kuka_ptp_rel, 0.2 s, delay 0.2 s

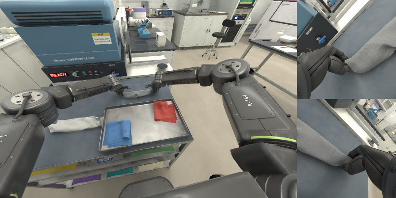R joints 98 28 -123 78 64 -44 73, 660 -158 17, 0 0 -100, 100 -6 0, 2, tips 12 34 103, 17 48 105, 3 49 104, -10 45 102, -23 47 92. L joints 88 18 -107 67 61 -51 63, 675 69 17, 0 0 -100, -100 5 0, 3, tips 13 -35 103, 18 -52 105, 3 -50 105, -10 -47 102, -23 -48 92. Torso joints 615. Base. Camera 134 -16 506, 68 -13 -72, -19 -98 0

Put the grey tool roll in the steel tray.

R: PTP_REL {A1 0.51, A2 0.29, A3 0.26, A4 0.49, A5 0.35, A6 -0.49, A7 -0.32}
R: GRIP(0.0)
L: PTP_REL {A1 0.46, A2 0.23, A3 0.31, A4 0.48, A5 0.27, A6 -0.55, A7 -0.18}
L: GRIP(0.5)
L: SET_thumb({thumb_x 0.1, thumb_y -0.9, thumb_z -0.8})
L: SET_index({index_x 0.3, index_y 1.2, index_z -0.1})
L: SET_middle({middle_x 0.0, middle_y 1.1, middle_z -0.3})
